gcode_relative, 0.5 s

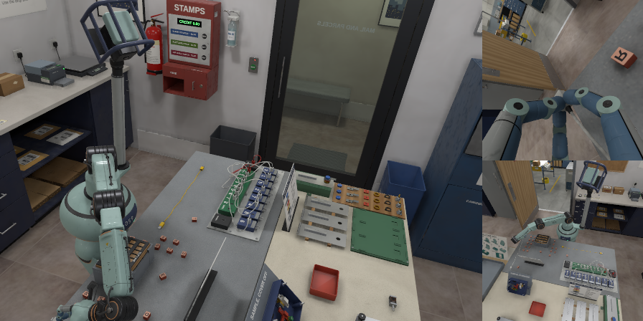R 205 -568 942, -86 -10 -50, 50 5 -87, 5, tips 0 -5 141, 12 2 144, -13 3 144. Base. Camera 882 -1101 2023, -21 82 -53, 95 29 8

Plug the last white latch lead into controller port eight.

G91 G1 X4.9 Y6.6 Z15.4 A0.0 B0.0 C0.0 S11.2
M100 (index) -0.2 0.5 -1.0
M100 (middle) 1.6 0.5 -1.0
